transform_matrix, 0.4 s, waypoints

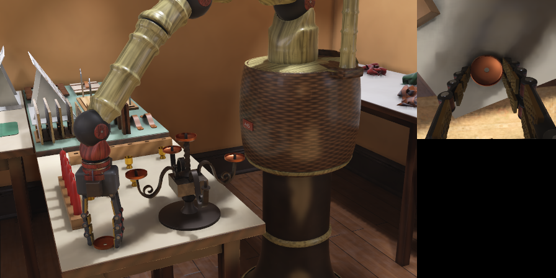R 747 236 783, 0 0 -100, -89 46 0, 54. Base. Camera 958 1289 1378, -41 -86 -32, -90 44 -3
matrix: -0.462 -0.887 0.001 0.747 -0.887 0.462 0.001 0.236 -0.001 0.000 -1.000 0.783; gripper: 0.054
base: 0.000 0.000 0.000

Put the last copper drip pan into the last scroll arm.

matrix: -0.461 -0.887 0.000 0.746 -0.887 0.461 0.001 0.237 -0.001 0.000 -1.000 0.798; gripper: 0.045
